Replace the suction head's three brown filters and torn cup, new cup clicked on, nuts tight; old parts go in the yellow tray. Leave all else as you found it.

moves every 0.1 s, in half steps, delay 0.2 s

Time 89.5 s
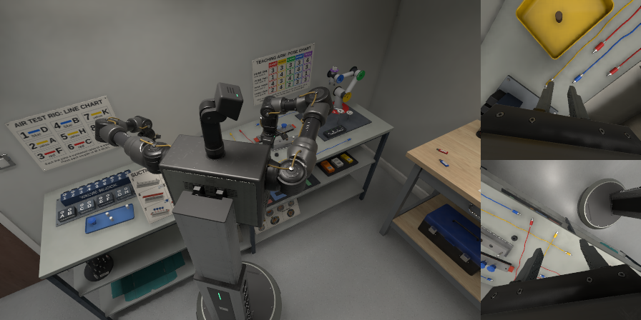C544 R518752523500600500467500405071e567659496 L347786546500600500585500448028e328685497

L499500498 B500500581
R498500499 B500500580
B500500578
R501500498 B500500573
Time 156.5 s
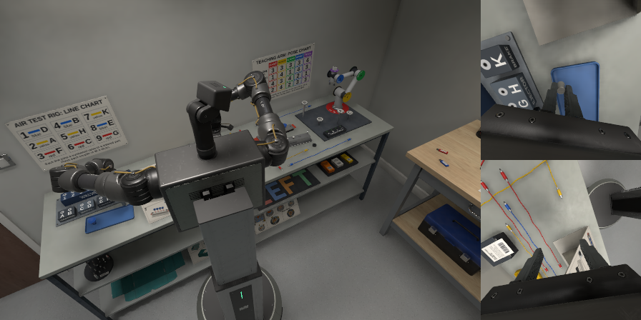C544 R450752535500600500522500403071e506659538 L315797483500600500496500400015e307692434

L437466516
L451488512
L473500506499498501500
hold
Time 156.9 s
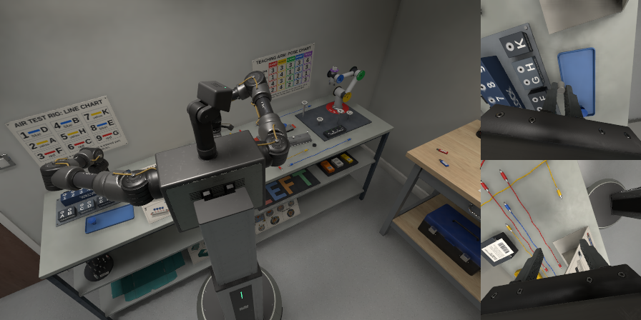C544 R450752534500600500522500403071e506659538 L306782485501600500497500400015e305685431

hold
hold
hold
B500500499
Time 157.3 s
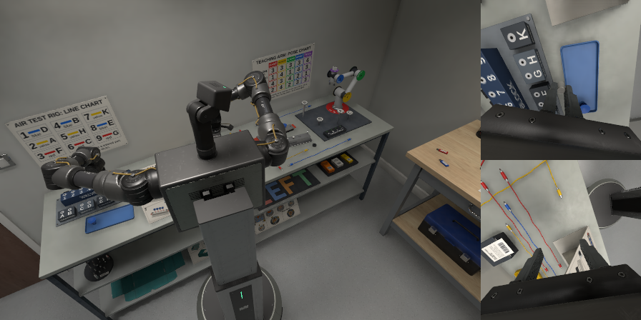C544 R450752534500600500522500403071e506659538 L302782486500600500498500400015e305685432

B500500494
B500500486
B500500477
R504500501 L505498504 B500500470
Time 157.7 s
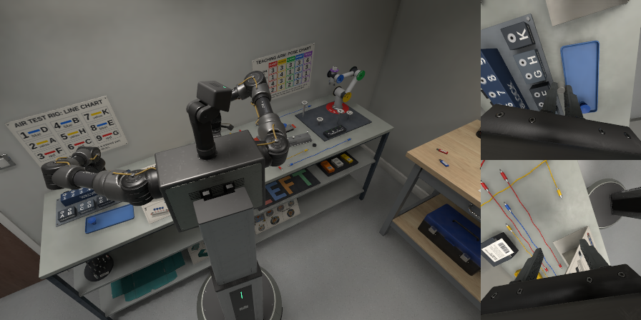C544 R450752535500600500522500402071e507659538 L303782487500600500497500400015e306685433

B500500463
B500500456
R503500500 B500500450
L502498501 B500500444
